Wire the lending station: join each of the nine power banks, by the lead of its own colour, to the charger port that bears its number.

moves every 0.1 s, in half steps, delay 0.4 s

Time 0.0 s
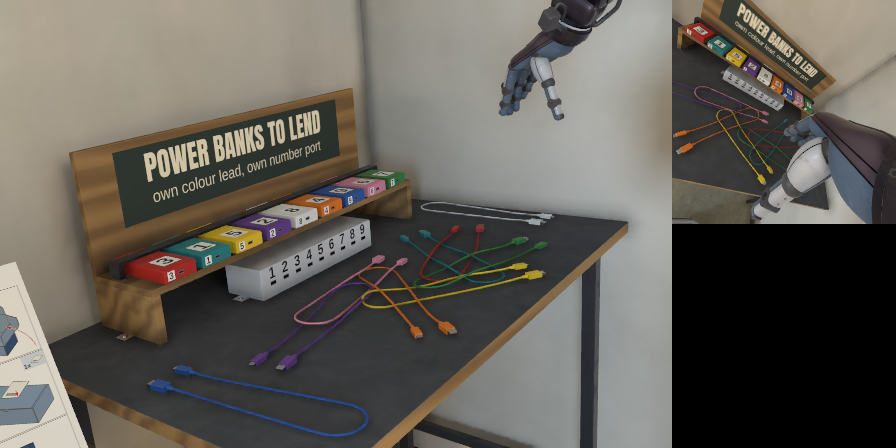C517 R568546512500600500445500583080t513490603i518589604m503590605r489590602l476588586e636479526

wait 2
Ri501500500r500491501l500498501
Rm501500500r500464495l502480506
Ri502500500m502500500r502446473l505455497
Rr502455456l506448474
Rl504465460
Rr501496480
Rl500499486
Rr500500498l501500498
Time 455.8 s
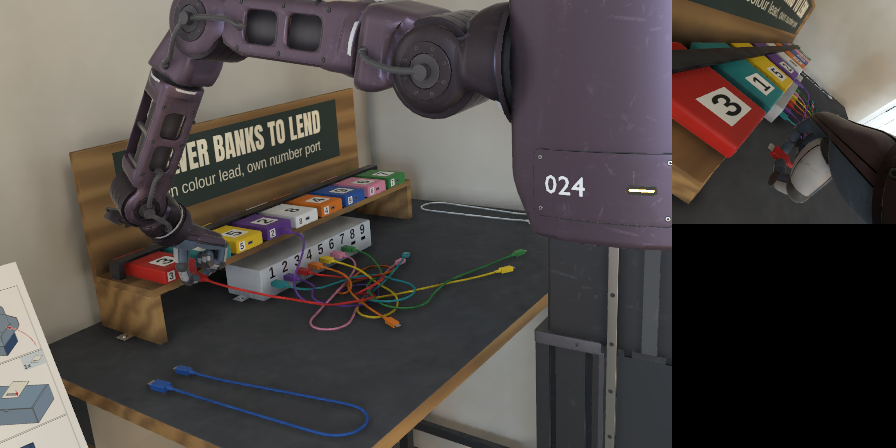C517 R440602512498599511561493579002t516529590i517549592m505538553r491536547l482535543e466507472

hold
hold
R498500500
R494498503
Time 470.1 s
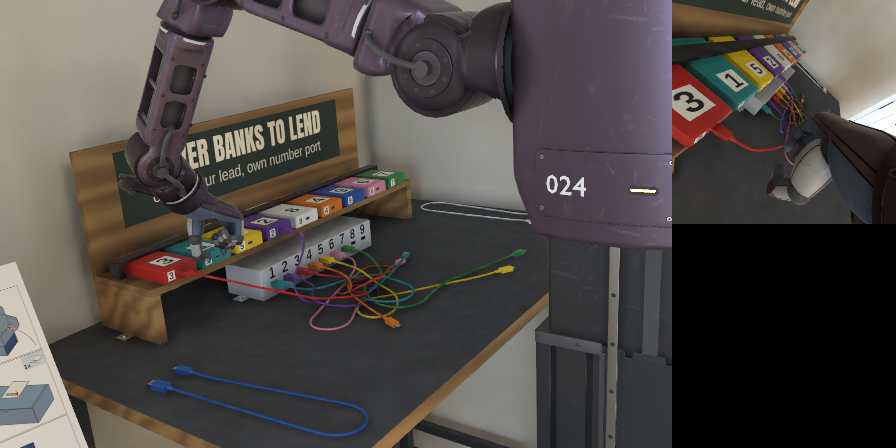C517 R450590504500600500561500579010t514523591i515556591m505536562r492534555l482533550e471490471

B495500500
B486500500
B475501500
B466501500
B458501500
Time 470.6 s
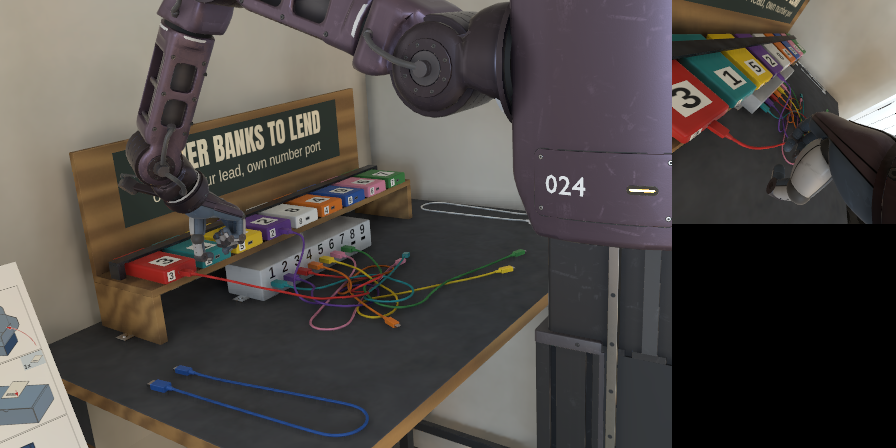C517 R450590504500600500561500579010t514523591i515556591m505536562r492534555l482533550e471490471

B450502500
B444502501
B440502501
B437502500
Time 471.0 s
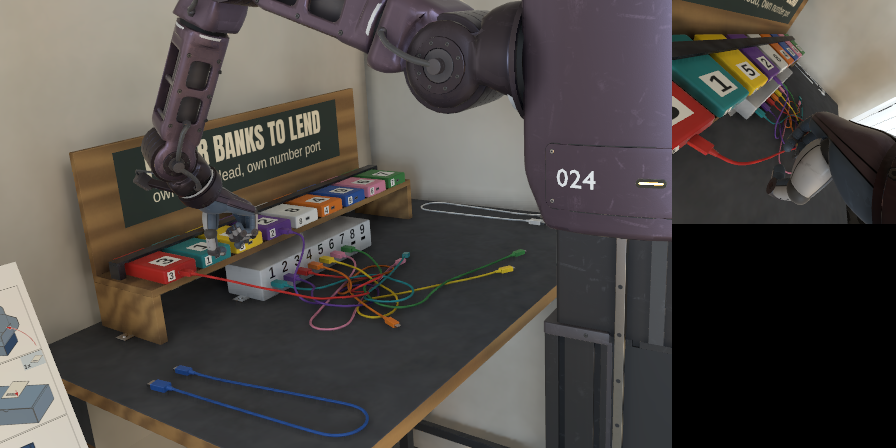C517 R457590513500600500561500579010t514523591i515556591m505536562r492534555l482533550e480490482

B437502500
B438502500
B441502500
B443502500
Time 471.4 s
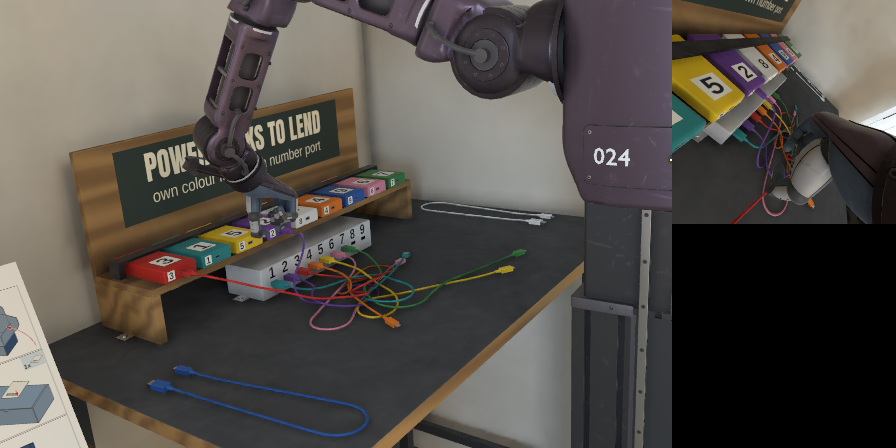C517 R473590532500600500561500579010t514523591i515556591m505536562r492534555l482533550e495490502

B449501501
B457501501
B465501500
B474501500
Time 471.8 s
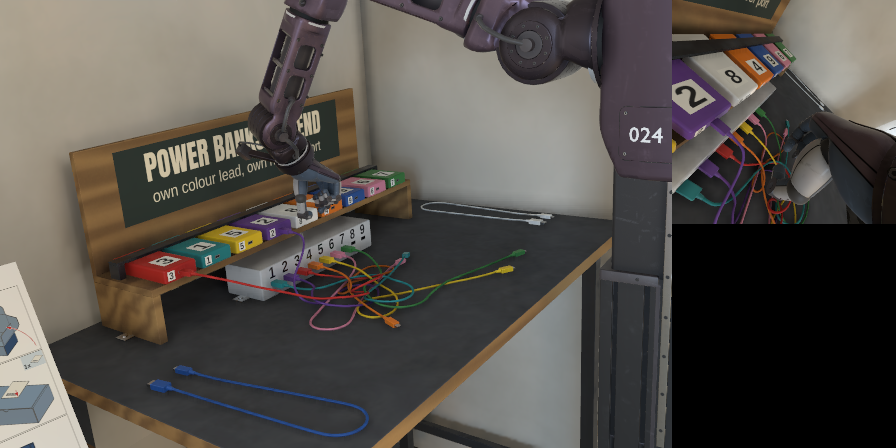C517 R489590554500600500561500579010t514523591i515556591m505536562r492534555l482533550e512490523

B484501500
B493500500
hold
hold
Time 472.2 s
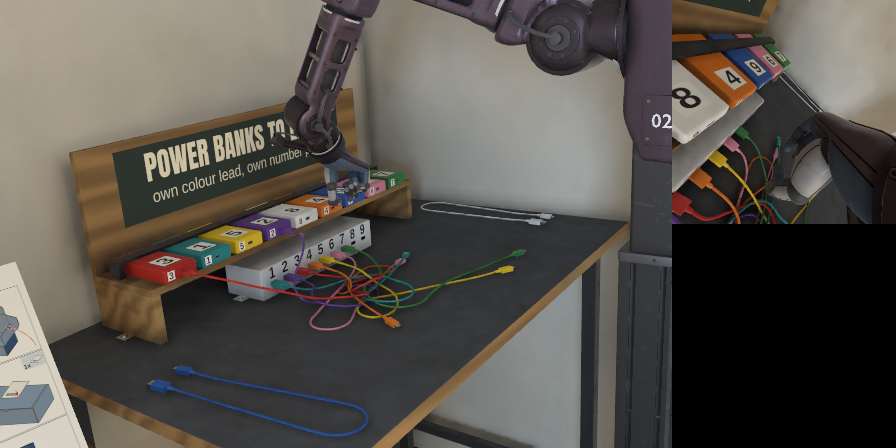C517 R500590568500600500561500579010t514523591i515556591m505536562r492534555l482533550e521490535

hold
hold
hold
hold
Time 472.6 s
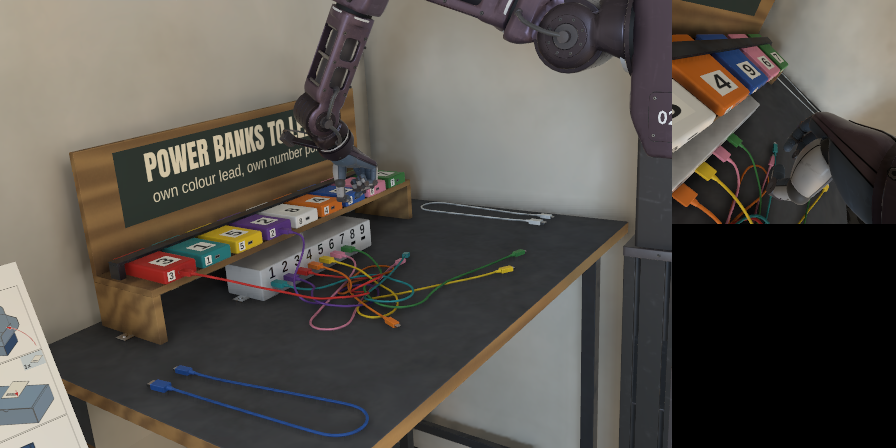C517 R501590570500600500561500579010t514523591i515556591m505536562r492534555l482533550e522490537

hold
R504500499500506500500
R510498500500512500500
R519498505500522500500
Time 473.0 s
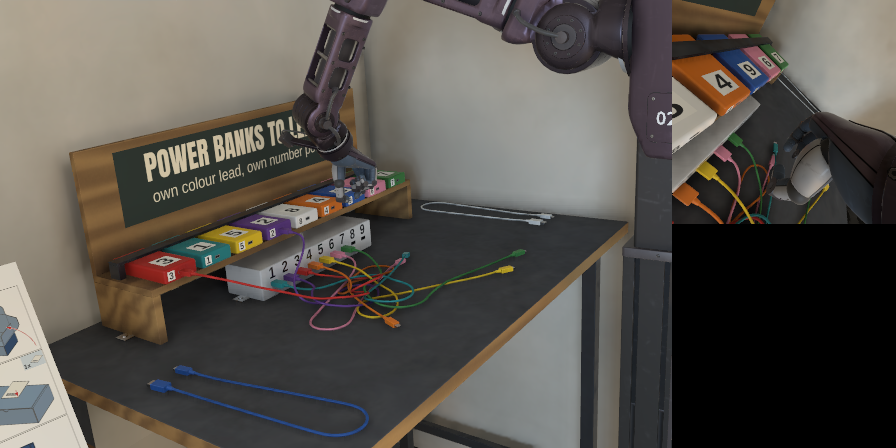C517 R502590570500600500561500579010t514523591i515556591m505536562r492534555l482533550e522490537

R524498509500530500500
R526500508500534500500
R528500508500536500500
R528498510502538500500
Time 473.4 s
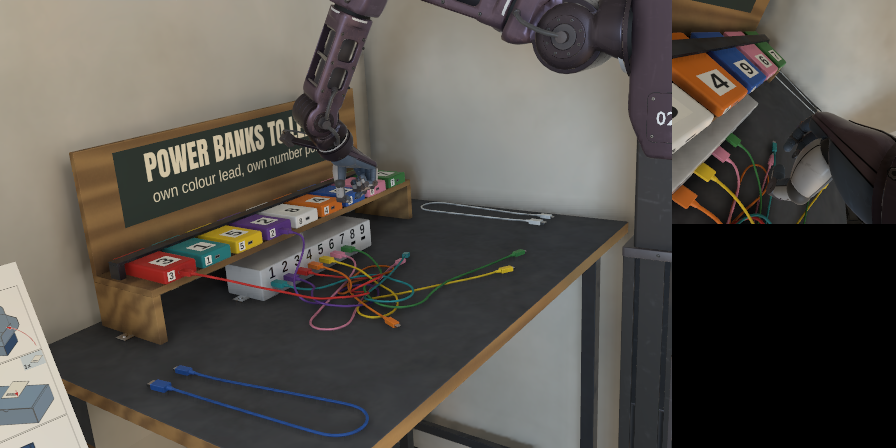C517 R503590570500600500566500575010t514523591i515556591m505536562r492534555l482533550e523490537

R528498508500538500500
R528498508500536500500
R528500510500536498500
R528498510500538498500
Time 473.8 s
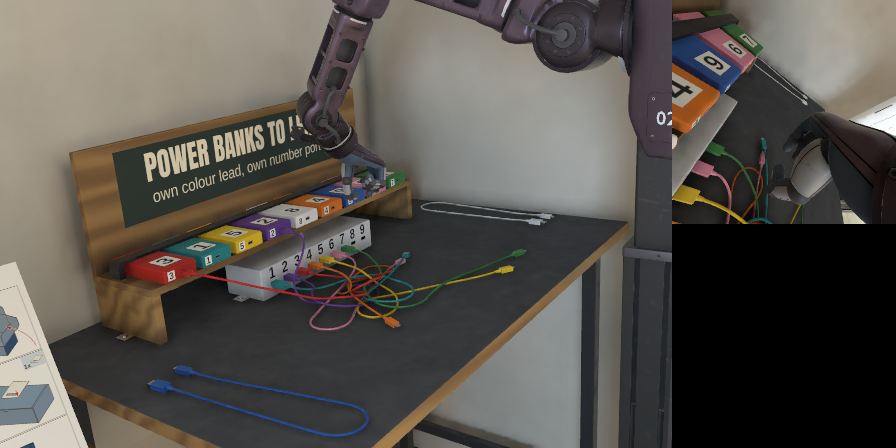C517 R508590573500600500583501556010t514523591i515556591m505536562r492534555l482533550e523492539

R528498508500538500500
R528498508500538500500
R528498510502538500500
R528500510502536500500
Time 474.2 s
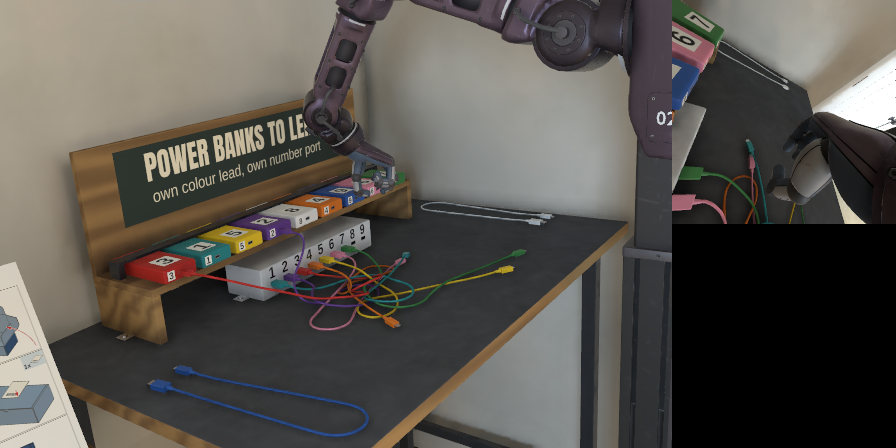C517 R514590575500600500595500531010t514523591i515556591m505536562r492534555l482533550e524493542

R526506508500536500500
R523536507500532500500
R519566505500526500500
R510586502500514500500
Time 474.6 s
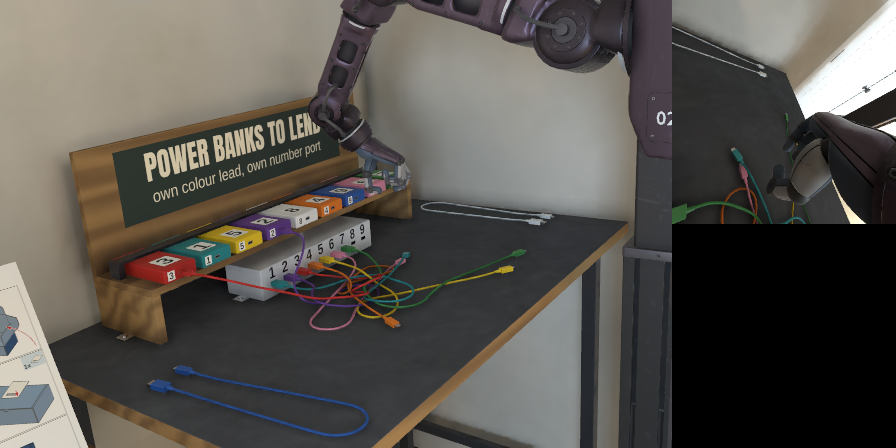C517 R520590578500600500600500504010t514523591i515556591m505536562r492534555l482533550e526495544

R504586499500504500500
R501568496
R501542496
R501520496
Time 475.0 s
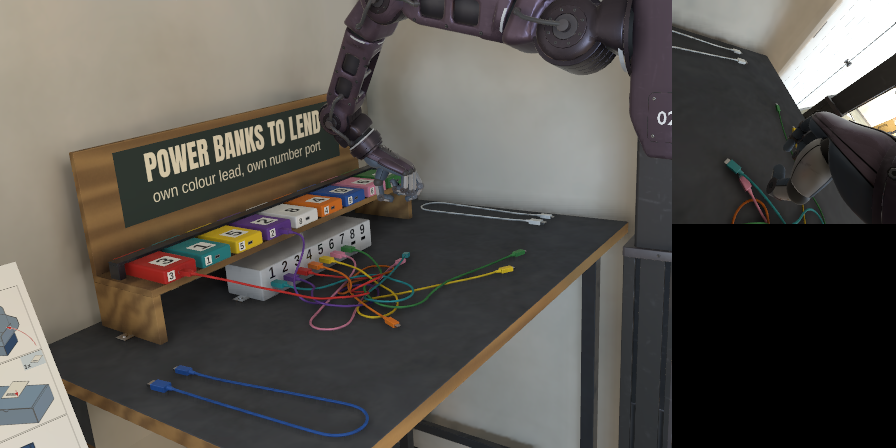C517 R524600580500600500598500482010t514523591i515556591m505536562r492534555l482533550e523507546

hold
hold
R502498498
R502500500
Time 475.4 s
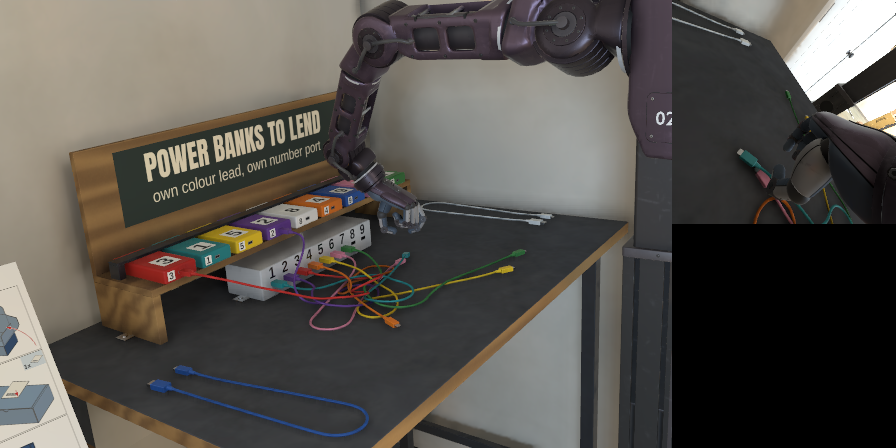C517 R524613580500600500598500481010t514523591i515556591m505536562r492534555l482533550e521518544

R505510505
R506524511
R506536515502498500500
R506542513
R505538507
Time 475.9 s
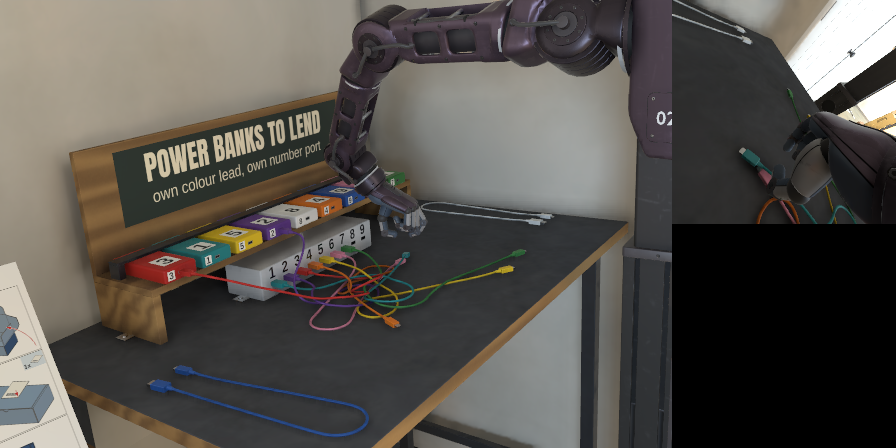C517 R524614580500600500598500481010t514523591i515556591m505536562r492534555l482533550e520519544

R504530501
R504520497e506526501
R502512498e507518505
hold
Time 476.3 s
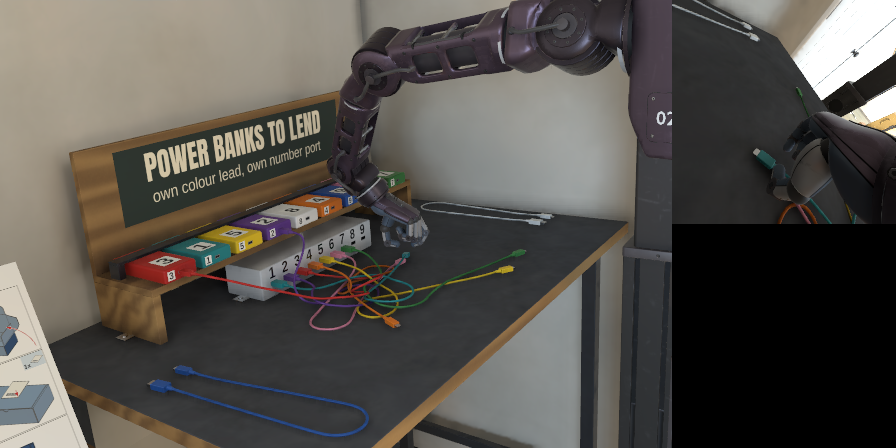C517 R525622583500600500598500482010t514523591i515556591m505536562r492534555l482533550e519531542

hold
hold
hold
hold
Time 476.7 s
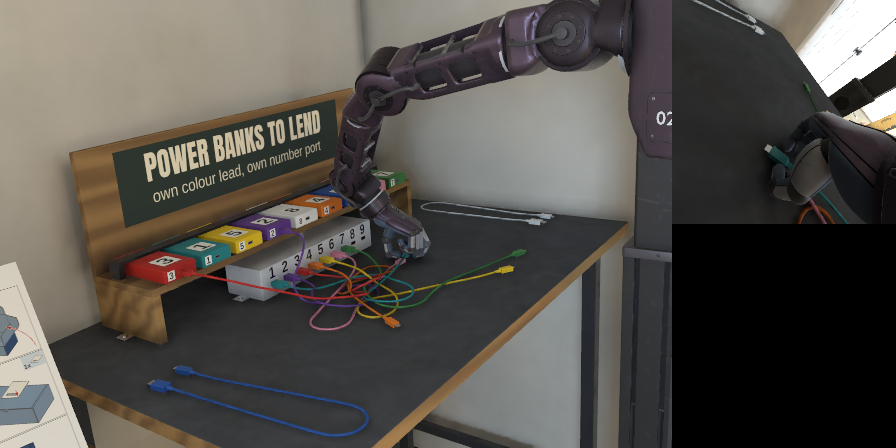C517 R526626584500600500598500482010t514523591i515556591m505536562r492534555l482533550e520535542

R499500494
hold
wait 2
R501498496t500504500i500496501
hold
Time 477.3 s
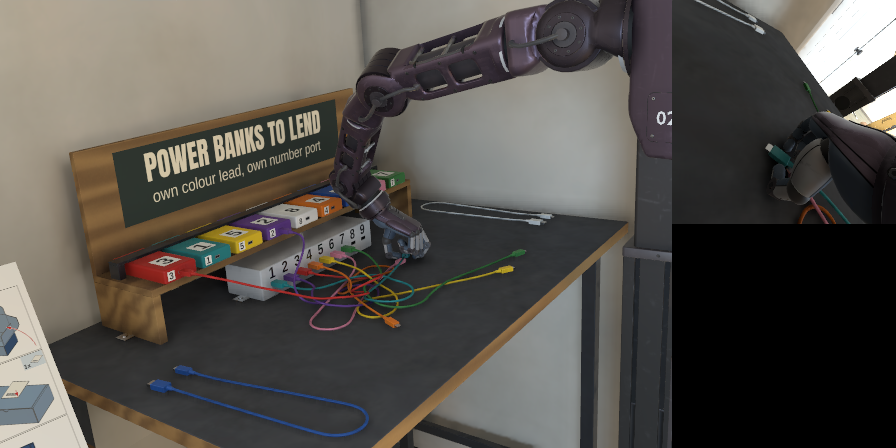C517 R526626583500600500598500482010t514523591i515556591m505536562r492534555l482533550e520535542

Ri500495500
R499500496t500502500i501495500
Rt500502500i501495500
Rt500497500i501495500
Rt500500499i500499499
Rt501505497i501496497m500500498r500500498l500500498
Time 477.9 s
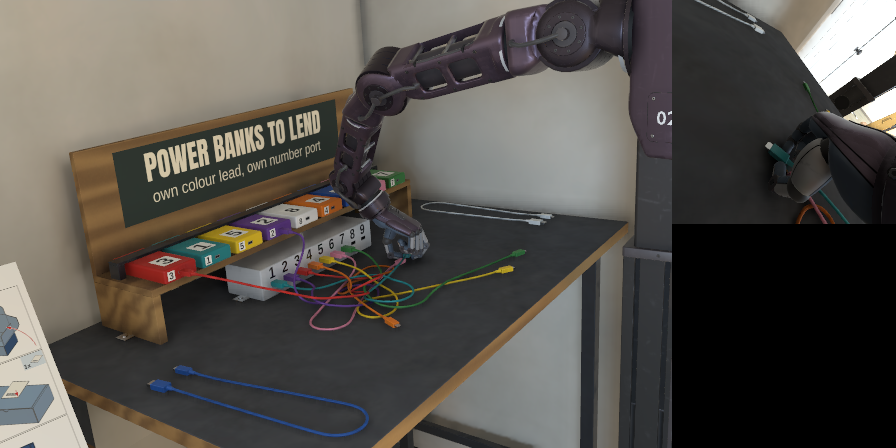C517 R526626583500600500598500482004t515526591i515551592m505536562r492534555l482533550e520534542

Rt501510495i501494495m500500497
Ri501493496r500500498
Rt501509496i501492496m500500497r500500498l501500498
Rt501509497m500500497r500500498
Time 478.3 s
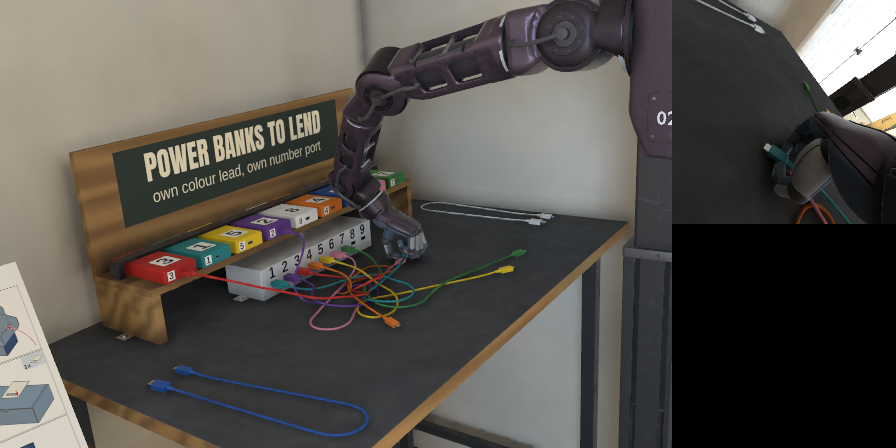C517 R525626583500600500598500482004t514525590i516548591m505536562r492534555l482533550e520535542

R502496498r500500498l501500498
R502486498500498500500m500500497r500500498l500500498
R503474495500494500500r500500498
R509458491500488500500
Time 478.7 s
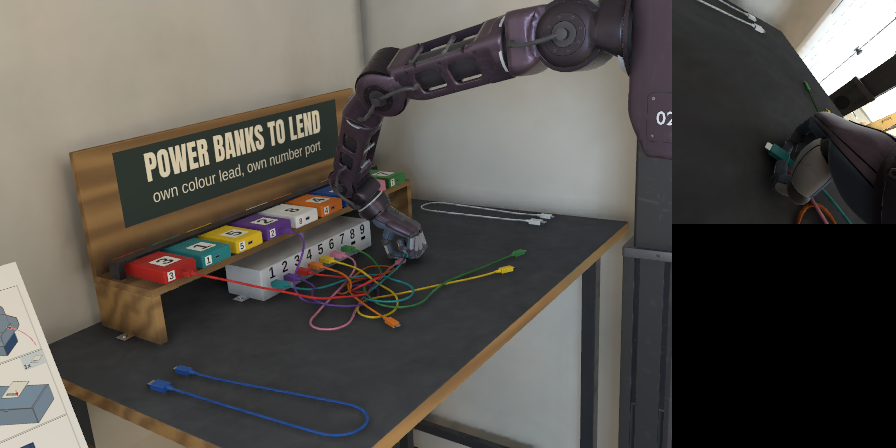C517 R525626583500600500598500482001t515528589i516548590m505536559r492534552l483533548e520535542

R512444488500480500500i502491496m500500498r500500498l500501498
R512438488500472500500
R510438488500466500500
R508450489500464500500m500501499r500501499l500501499
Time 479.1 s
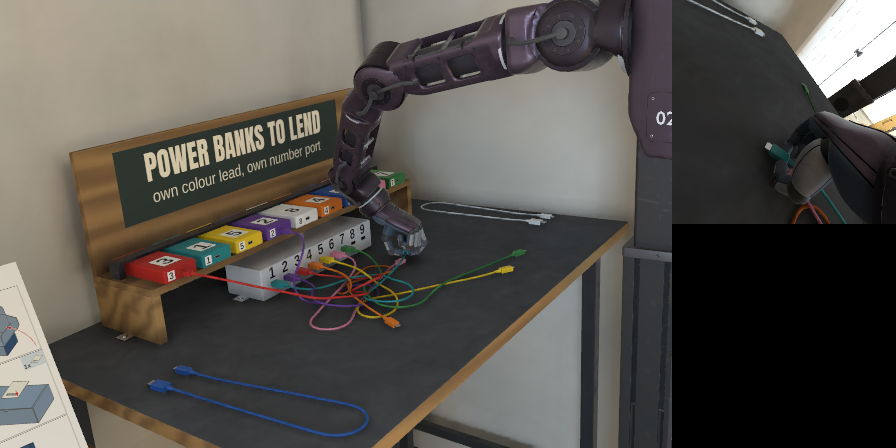C517 R526622583500600500599500485001t515528590i515548591m505536556r492534550l482533545e519527542

R504462489500464498500
R501472492500466498500
R501478492500466500500
R501480492500464500500t502509496m500501499r499501499
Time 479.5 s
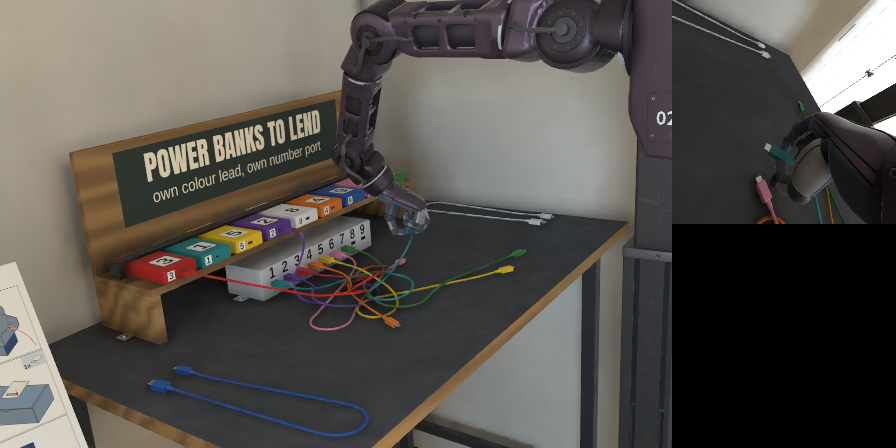C517 R528610581500600500600500507001t514528590i518547591m506536554r492534548l482534544e521509544

R501478492500464500500
R501476492502466500500
R501478492502466500500
R501480492500464500500
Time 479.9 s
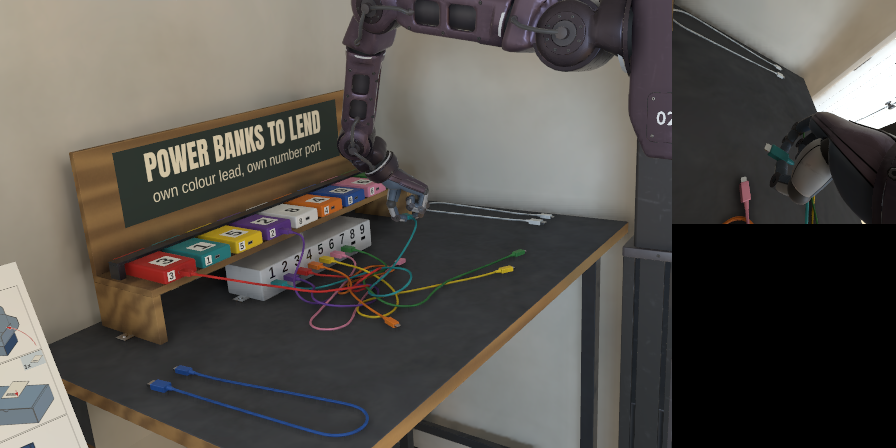C517 R528605579500600500595500532001t514528590i518547591m505537553r492535548l482535543e521501542

R501478492500464500500
R501478492500466500500
R501478492500466500500
R501480492500468500500
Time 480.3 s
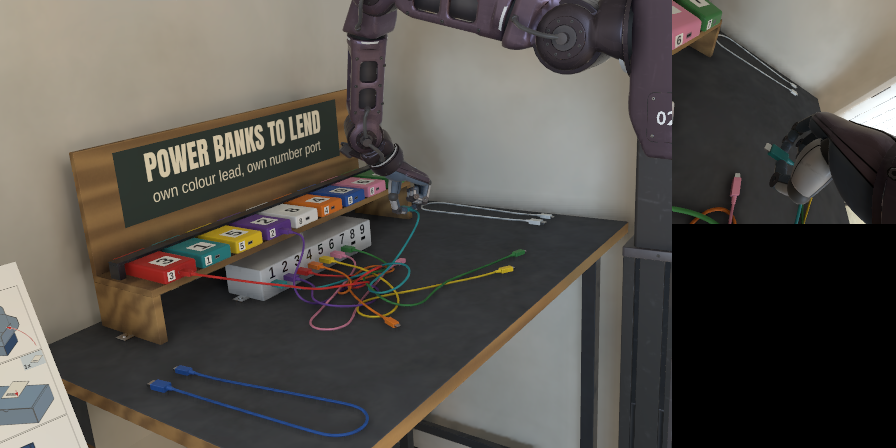C517 R528600578500600501583500556002t515528590i518547591m505538552r491535547l482535543e521495538

R501482492500472500500
R501486494500478500500t503509496i500491494r500501500
R501490496500486500500
hold
